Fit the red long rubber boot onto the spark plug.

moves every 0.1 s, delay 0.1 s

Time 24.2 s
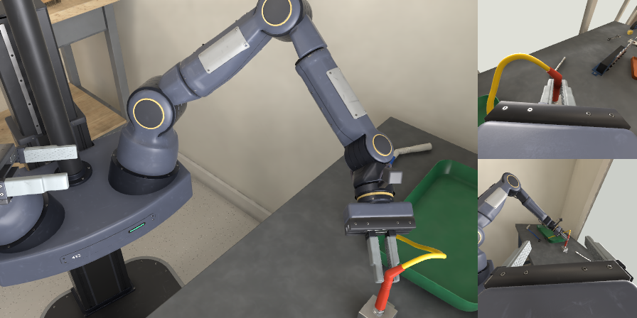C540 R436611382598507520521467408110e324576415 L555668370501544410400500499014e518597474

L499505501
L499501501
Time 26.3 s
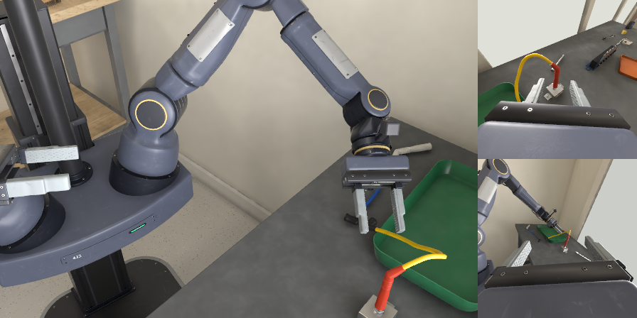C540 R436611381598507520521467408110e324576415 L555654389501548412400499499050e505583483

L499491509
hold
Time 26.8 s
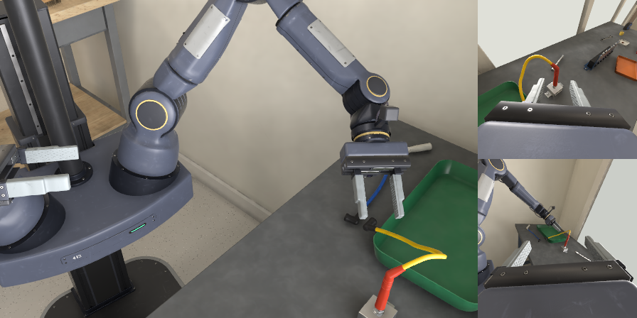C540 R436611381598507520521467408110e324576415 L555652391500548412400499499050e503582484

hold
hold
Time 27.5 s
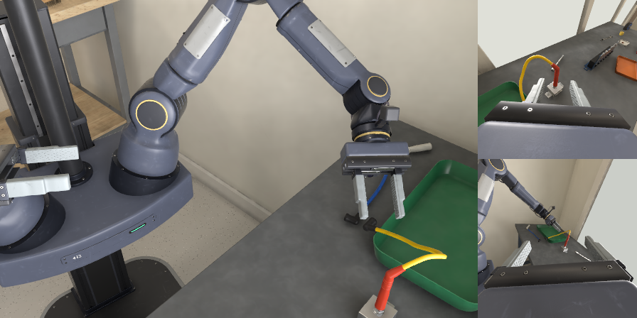C540 R436611381598507520521467408110e324576415 L555651391500548412400499499050e503582484

done
